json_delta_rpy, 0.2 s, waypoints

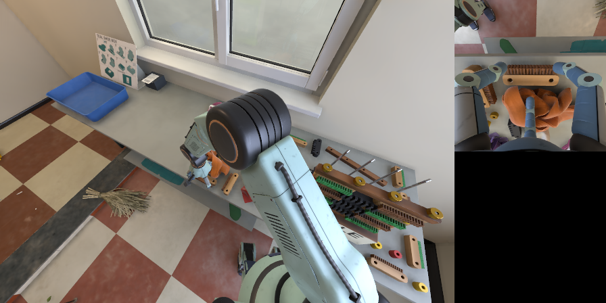R 336 380 58, 0 0 -100, 77 63 0, 85, tips 0 -51 147, 43 25 147, -43 25 147. Base. Camera 42 220 774, 54 8 -84, 14 -99 0

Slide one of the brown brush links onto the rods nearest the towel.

{"arm": {"position": {"x": 1.0, "y": 0.1, "z": -13.0}, "grip": 0.55, "thumb": {"thumb_x": 0.0, "thumb_y": 6.0, "thumb_z": 0.0}, "index": {"index_x": -5.0, "index_y": -3.0, "index_z": 0.0}, "middle": {"middle_x": 5.0, "middle_y": -3.0, "middle_z": 0.0}}, "base": {"forward": 0.0, "left": 0.1, "turn_left": 0.0}}
